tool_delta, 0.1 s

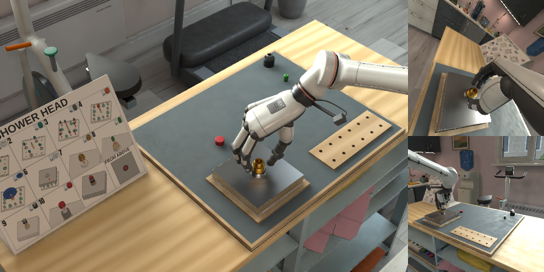R 141 1052 1003, -13 99 -3, -95 -14 -28, 43, tips 22 35 176, 33 100 178, 9 99 178, -14 57 93, -31 56 84. Base. Camera 2008, 0 69 72, 100 0 0

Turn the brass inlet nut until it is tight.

R501514503501500500501t500499500m500500500r500499500l500500499 B500500500
